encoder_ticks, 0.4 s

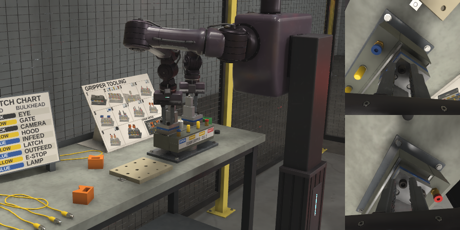R joints 96 33 -110 98 -71 7 29, 468 -123 140, -6 7 -100, -81 -58 1, 20. L joints 96 33 -109 110 -69 -2 108, 431 92 140, 4 -8 -100, 85 53 0, 21. Torso joints 847. Base. Camera -726 1569 657, 59 -77 -25, -79 -61 1
3146,2427,795,3166,1245,2133,2380,20,3141,2427,806,3301,1268,2022,3275,21,847,0,0,2048

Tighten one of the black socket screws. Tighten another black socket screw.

3189,2385,738,3151,1261,2177,2024,7,3128,2415,825,3311,1236,1986,3671,7,845,0,0,2048
